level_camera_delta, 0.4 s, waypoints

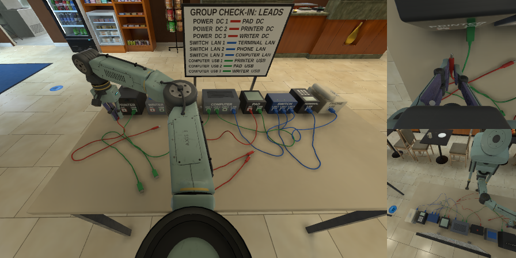R -357 427 504, 1 100 2, 100 -1 -6, 9. Base. Head 0 46. Camera 1295, 0 72 70, 100 0 0

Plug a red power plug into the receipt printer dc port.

R490520534500491501491 B500501500 E501500
